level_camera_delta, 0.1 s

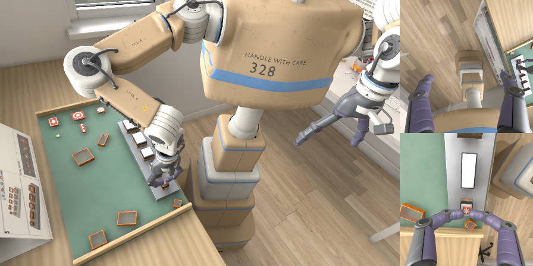R -11 706 407, 0 100 0, 85 0 52, 8, tips 0 -12 130, 0 13 131. L 362 381 362, 0 100 0, -100 0 -10, 126, tips 0 75 146, 0 -74 147. Base. Camera 767, 11 74 67, 99 -15 0

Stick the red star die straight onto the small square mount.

R500499500500500500493t500504500i500495500 L500500500
